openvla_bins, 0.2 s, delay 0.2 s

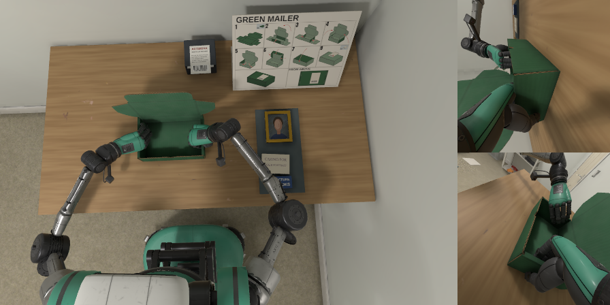R -106 -28 1128, 0 19 98, -100 -6 1, 4, tips 15 27 124, 21 46 124, 2 48 125, -13 50 122, -27 52 110. L -333 -76 1127, 0 -61 79, -100 0 0, 4, tips 15 -42 123, 21 -61 124, 3 -60 124, -12 -61 122, -27 -61 109. Base. Camera 1928, 0 -18 -98

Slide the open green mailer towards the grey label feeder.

128 128 128 128 128 128 255 126 98 117 127 155 116 128 165 116 127 167 118 126 166 115 128 128 128 128 128 128 1 128 128 128 128 128 128 128 128 128 128 128 128 128 128 128 128 128 128
